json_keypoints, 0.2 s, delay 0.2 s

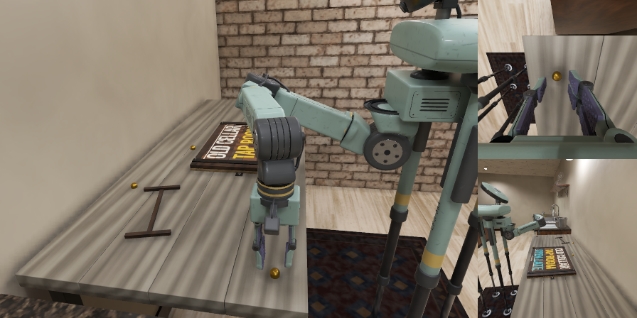R 487 346 52, 0 0 -100, 100 0 0, 40. Base. Camera 451 808 479, 19 -89 -42, -98 -19 -4
{"arm": {"points": [486.8, 345.9, 171.5, 457.0, 346.2, 51.5, 516.8, 346.3, 51.6]}, "base": [0.0, 0.0, 0.000]}

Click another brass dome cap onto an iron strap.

{"arm": {"points": [485.6, 346.0, 146.5, 456.0, 346.3, 26.4, 515.8, 346.5, 26.6]}, "base": [0.2, -0.2, 0.000]}
